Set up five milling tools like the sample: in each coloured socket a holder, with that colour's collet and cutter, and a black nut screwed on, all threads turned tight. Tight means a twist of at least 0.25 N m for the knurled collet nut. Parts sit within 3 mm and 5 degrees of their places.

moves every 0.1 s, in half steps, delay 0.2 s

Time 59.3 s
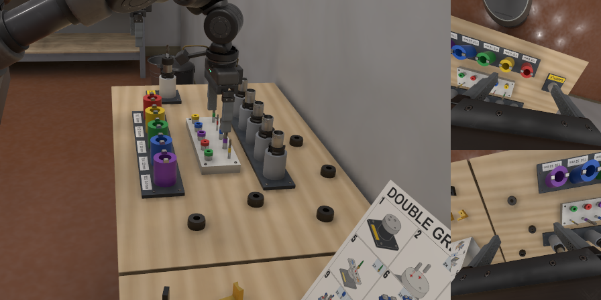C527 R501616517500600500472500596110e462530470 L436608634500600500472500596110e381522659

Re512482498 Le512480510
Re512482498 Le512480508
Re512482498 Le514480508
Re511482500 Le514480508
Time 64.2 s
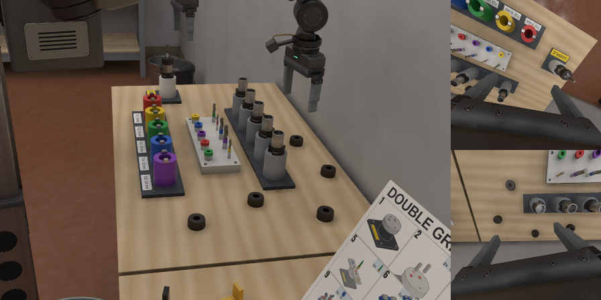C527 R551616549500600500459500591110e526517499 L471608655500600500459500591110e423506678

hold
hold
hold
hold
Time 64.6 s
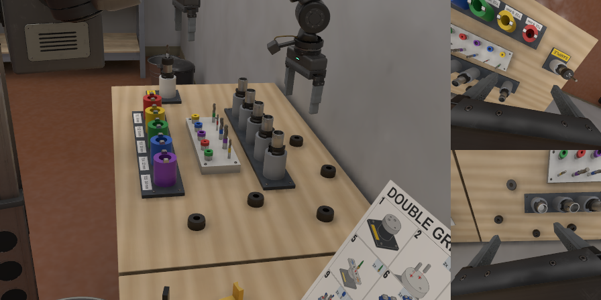C527 R551615548500600500459500591110e526517498 L471608654500600500459500591110e424506678

R501500497
hold
R498500501500498500481 L500500500500500500481
R493506515500470500500e503518507 L518510502500504500500e515518499
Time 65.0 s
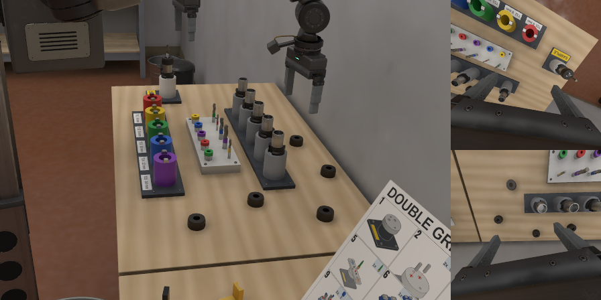C527 R551616548500600500459500591110e526516498 L471608654500600500459500591110e423506678

R485516534500430500461e502530523 L546524504500512500461e535542497
R478530555500402500500 L581542506500522500500e562566487
R471542577500394500469e485528574 L609556506500530500460e582568469
R466548590500392500500e477536588 L621564508500538500472
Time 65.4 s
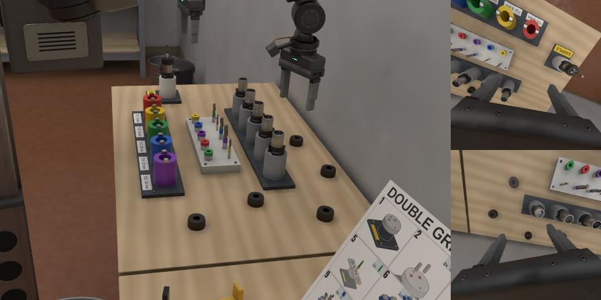C527 R547620556500600500420500560064e526520503 L482613655500600500469500595073e430513677

R461550594500392500500e472546590 L625566508502544499500e599568439
R459550590500392500500e466546590 L622566505501544497500e598572427
R460550586500392500500e462552585 L617570505501540497500e596576415
R470544569501394497500e466546568 L600560505501532497500e579576415
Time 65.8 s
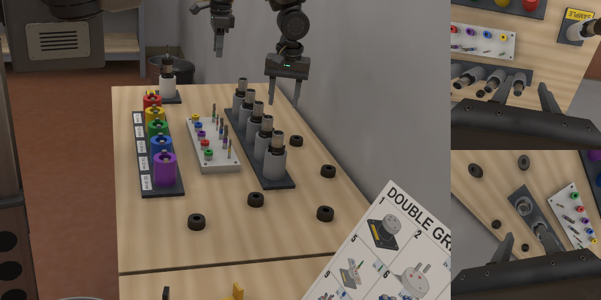C527 R541629572499600500400499498052e520529522 L504626656499600499494501600052e450527665

R478538549502394499500e473540547 L574552504501524497500e560566426
R488524526502422499500e484524525 L543534501501514497500e534542453
R495508510500464500500 L518512502
R498500501
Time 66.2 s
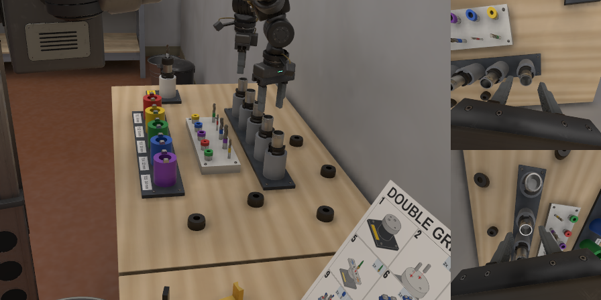C527 R536637583499600500424499435052e515537532 L520636657499600499512501599052e463540650

hold
hold
R500516500 L501516502
R500534500e500538500 L501536502e503536492
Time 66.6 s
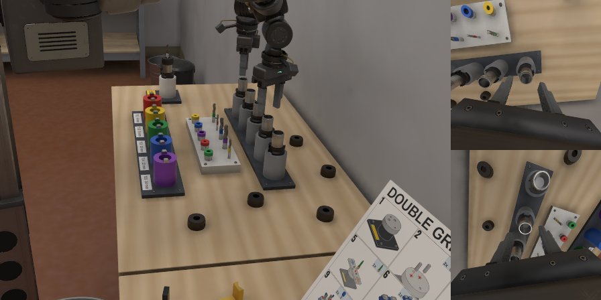C527 R536637584500600500427500432052e514537533 L520636657500600500513500599052e463540649

R500550500 L498552501
R500554500 L498554501
R498544501 L500544500
R498528501501500497460 L500528500500500500460
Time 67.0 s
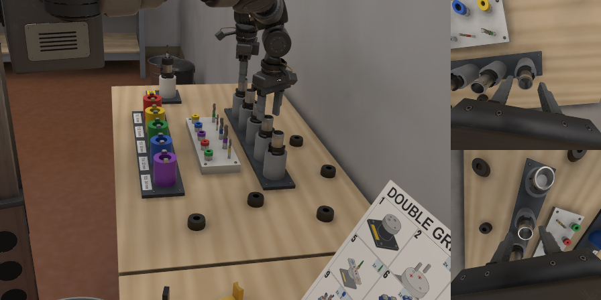C527 R536645584499600500426499432052e513546534 L520645657500600500512500599052e464548647

R500512500501500497460 L500514500500500500460
R499506498500500500460 L499506498500500500460
L500502500502500499460
R500502500500500500464 L501500502502500499469
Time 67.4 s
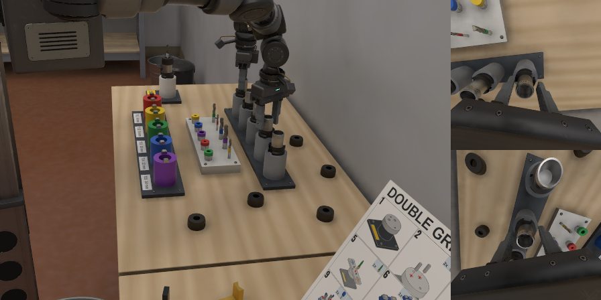C527 R536649584500600500426500432037e513549535 L520649657500600499512501599031e465552645

hold
hold
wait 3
R500474500 L500474500
R500442500 L500442500
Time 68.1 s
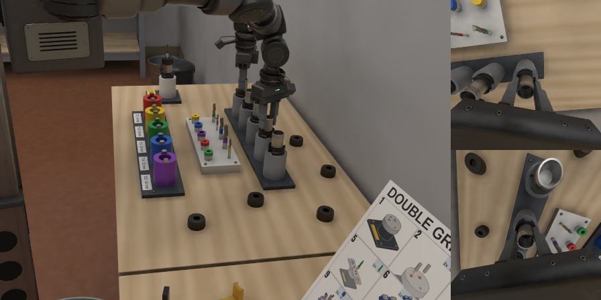C527 R536649584500600500426500432031e512549535 L520649657500600500512500599031e465552645

R500404500 L500404500500502500500
R493382498 L493380498500504500500
R476386494500502500500 L478386491500508500500
R455408487 L455408487500512500500
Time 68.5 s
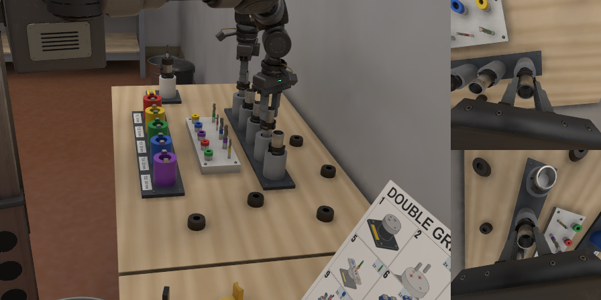C527 R536637584500600500426500432031e515537531 L520637658500600500513500599031e462540650

R422440480500504500500 L420442481498514501500e431434577
R393460476 L391460477498514501500e414448588
R372478473501504502500 L372480471498516501500e410468583
R369488470501504502500 L368490468498516501500e415484570
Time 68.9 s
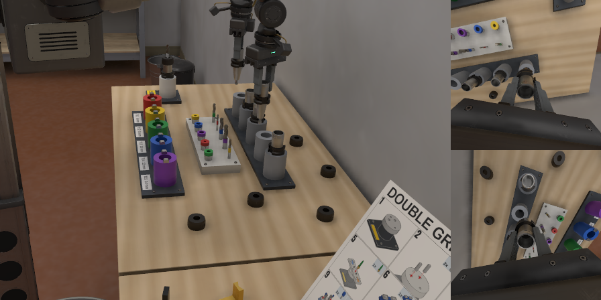C527 R525621581501600500425500434031e519527524 L509621655500600500521500598031e450527665

R371500470501504502500 L370498468498516501500e420492560
R373506469498504501500e489498521 L372504467498516501500e427498549
R374512471498504501500e478494538 L375512468498516501500e429504544
R374514471498504501500e473500547 L373516469498516501500e433510538
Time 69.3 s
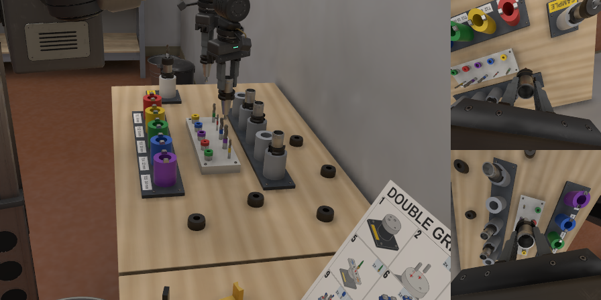C527 R499620576501600501423501436031e519526524 L483620649500600500532500595031e433525678

R374520471499504503500e469516553 L374520471498514501500e439516532
R379524473e465526556 L381524472501512502500e449524528
R406526478501502502500e467528549 L405526476501510502500e465522520
R436524484 L437524481499508503500e477520513
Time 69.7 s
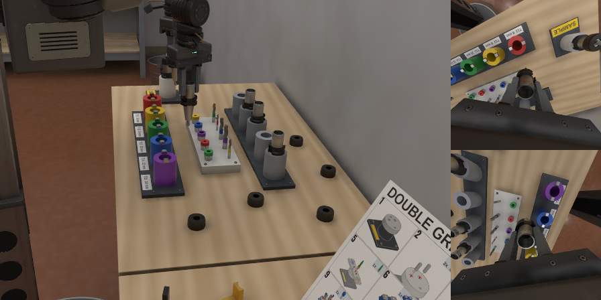C527 R474624570500600500421500438031e513529535 L458624644501600500542500591031e421528685

R470514490 L470514490e488514507
Le496506501
hold
hold
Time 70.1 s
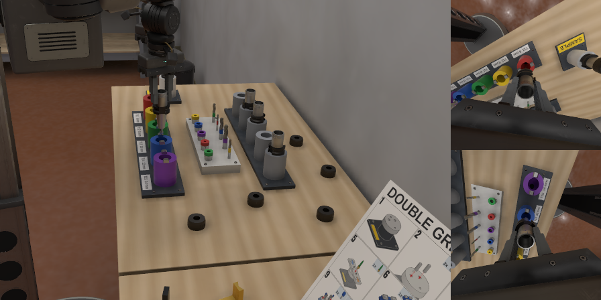C527 R462628568500600500421500439031e509532540 L447628641500600500546500589031e418531687

hold
L497496499
L497496499
R499496498 L497496499
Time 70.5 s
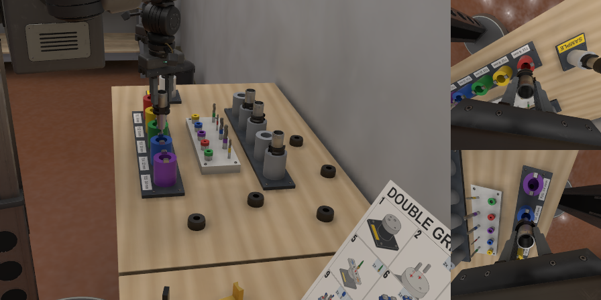C527 R463628568500600500421500439031e509532540 L447628641499600500546501589031e418531686

hold
hold
R497520499 L497518499
R497544499 L497542499501502497500
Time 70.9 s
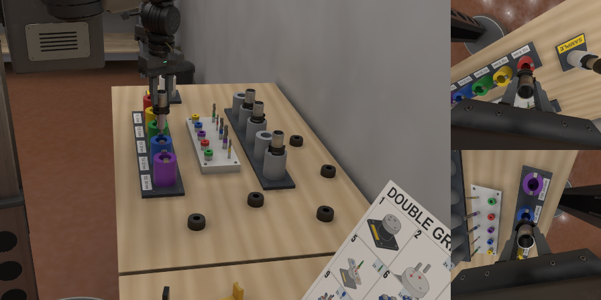C527 R463628568500600500421500439031e509532540 L446628641499600500546501589031e418531687

R498566501 L497564499e510544498
R501570502 L500570500500502500500
R500564500 L500564500
R499548498 L499548498
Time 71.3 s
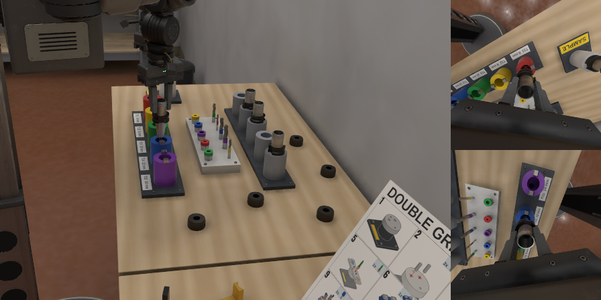C527 R462638568500600500421500439031e509543540 L446638641500600500547500589031e420540686

R499532496 L499532496
R499522496 L497520499
R499510498 L497510499
hold
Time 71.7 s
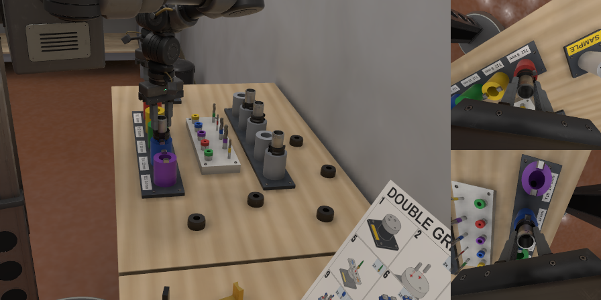C527 R463648568500600500421500439031e508550540 L446648641500600500547500588031e420546686

hold
R499502498500502500512 L499502498500500500512
hold
hold
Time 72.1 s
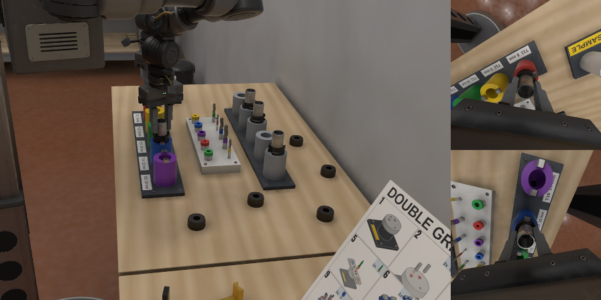C527 R462649568500600500421500439032e508551540 L446649641500600500547500588031e420546686

hold
hold
hold
hold
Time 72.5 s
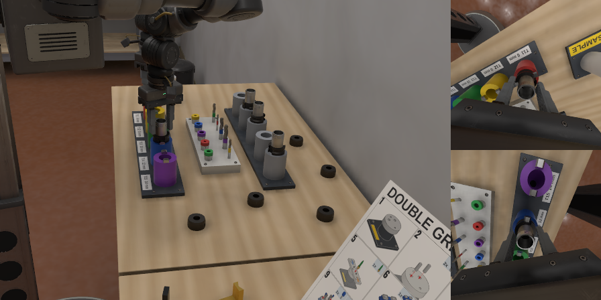C527 R462650568500600500421500439043e508551540 L446650641500600500547500588043e420547686

L498498501
hold
R500484500500498500503 L500484500500504500503
R500456500500494500500e498456507 L502456499500510500500
R508436499500488500506e506436500 L512436498500518500506
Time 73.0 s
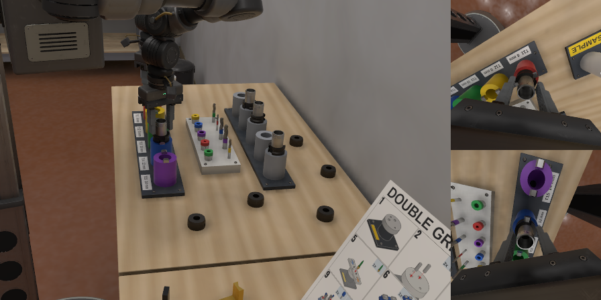C527 R462649568500600500421500439043e508550540 L446649641500600500547500588043e420546686

R526434496500484500500e519436482 L526434496500526500500
R559446493500478500503 L557446493501536502503
R599462490500474500500 L598460489501544502500e568462466
R625478487500474500500 L627476486501546502500e585474453
